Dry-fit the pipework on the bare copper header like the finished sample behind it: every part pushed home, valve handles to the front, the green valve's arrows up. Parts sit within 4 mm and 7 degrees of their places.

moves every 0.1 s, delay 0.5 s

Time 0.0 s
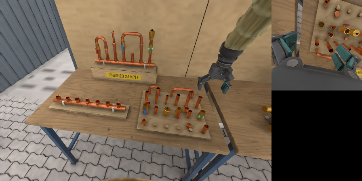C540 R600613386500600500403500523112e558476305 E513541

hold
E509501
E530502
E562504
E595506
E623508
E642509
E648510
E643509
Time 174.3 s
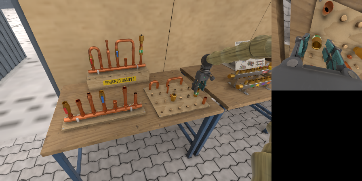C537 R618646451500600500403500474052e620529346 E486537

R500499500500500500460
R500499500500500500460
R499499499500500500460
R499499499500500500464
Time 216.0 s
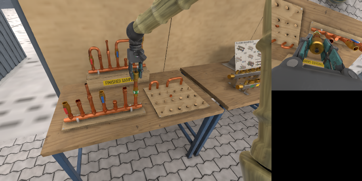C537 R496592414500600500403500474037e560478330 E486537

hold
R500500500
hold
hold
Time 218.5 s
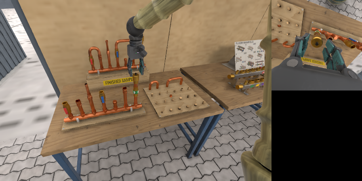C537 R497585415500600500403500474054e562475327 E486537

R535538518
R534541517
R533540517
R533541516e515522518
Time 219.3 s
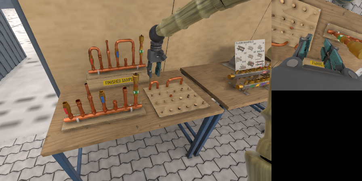C537 R528602430500600499403500474040e579488338 E486537

R533541516
R533540517
R533539517e515531515
R530539515
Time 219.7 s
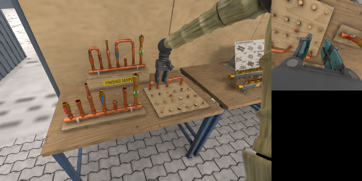C537 R541618436500600499403500474040e584497344 E486537

R526536512
R517527509501500500500
R509517505
R503507501
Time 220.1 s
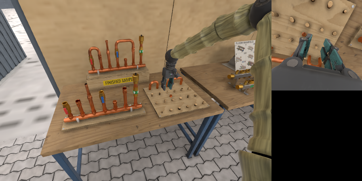C537 R555636444500600499404500474040e589508351 E486537

hold
hold
hold
R500501500
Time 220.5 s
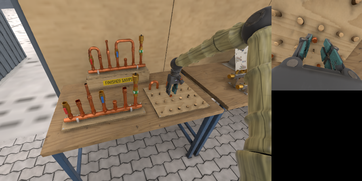C537 R567652449500600499403500474040e593521357 E486537

R500507500
R499514500
R499515500
R499511500
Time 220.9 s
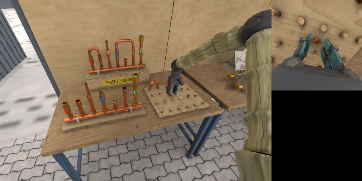C537 R568653449500600500403500474040e594522357 E486537

R500505499
hold
hold
R499500500500500500461
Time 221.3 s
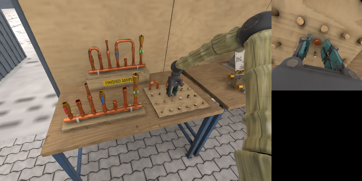C537 R568656450500600500403500474040e593523358 E486537

hold
hold
hold
R500498499
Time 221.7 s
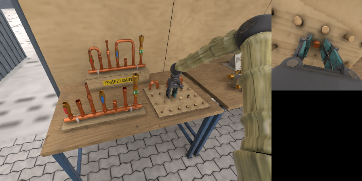C537 R568659449500600500403500474040e593525359 E486537

R500491499
R499483500e504492494
R495474498e504487492
R491467496
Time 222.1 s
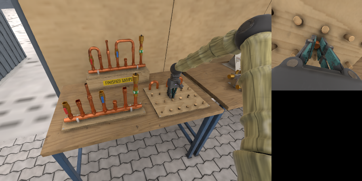C537 R568659450500600500403500474015e592525359 E486537

R480461492
R469458488
R463457487
R462458486e485472486
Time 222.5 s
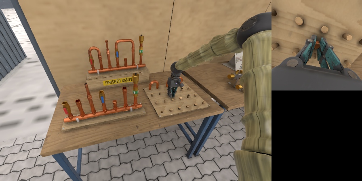C537 R568656449500600500403500474015e593523358 E486537

R462459485e486474486
R463460485e485475486
R462460486e484476486
R462459486e484477486
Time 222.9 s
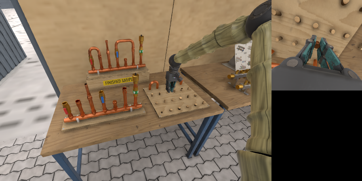C537 R560641446500600500403500474015e591513353 E486537

R462459486e483477486
R463460486e483479486
R462460486e482481486
R462460486e482481485
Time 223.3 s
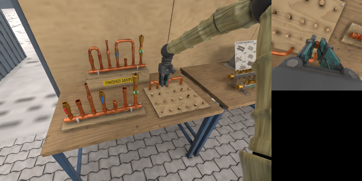C537 R542621440500600500403500474015e582498345 E486537

R462460485e482482486
R461461485e481483487
R459468485e478486489
R454476483e475488491
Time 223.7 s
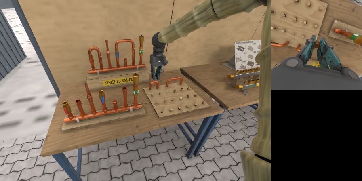C537 R528606435500600500403500474015e576490341 E486537

R450487482e472492494
R448494480e469494497
R447500480e468496498
R447501480e467497498
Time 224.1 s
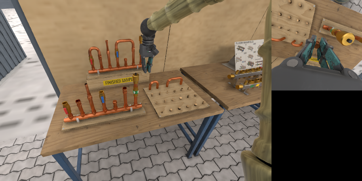C537 R511588429500600500403500474015e568482334 E486537

R447502480e466498498
R447502480e465499498
R447502480e465501498
R447502480e465502498
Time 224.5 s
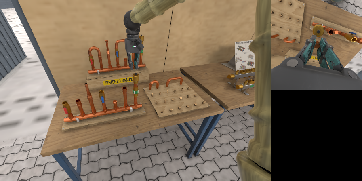C537 R487581420500600500403500474015e552477331 E486537

R447502480e465503497
R448502481e464504497
R450503481e466505497
R455503483
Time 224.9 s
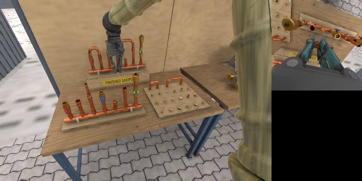C537 R467582413500600500403500474015e541477330 E486537

R467506487
R480508492
R491505497
hold
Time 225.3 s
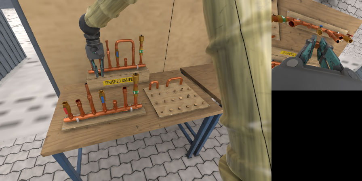C537 R441583404500600500403500474015e521479328 E486537

hold
hold
hold
hold
